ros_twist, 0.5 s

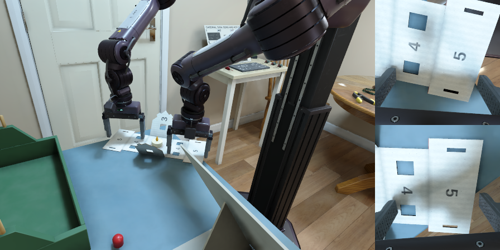R 498 -194 19, -4 2 -100, 88 -48 -5, 110. L 336 -22 23, 2 -2 -100, -88 48 -3, 110. Base. Camera 628 521 462, -40 -78 -48, -90 43 7

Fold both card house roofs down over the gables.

right_twist: {linear: {x: -0.025, y: -0.065, z: -0.010}, angular: {x: 0.03, y: 0.07, z: 0.62}}
right_gripper: {position: 0.110}
left_twist: {linear: {x: -0.004, y: 0.039, z: -0.016}, angular: {x: -0.03, y: -0.11, z: 0.63}}
left_gripper: {position: 0.110}
cmd_vel: {linear: {x: 0.000, y: 0.000}, angular: {z: 0.000}}
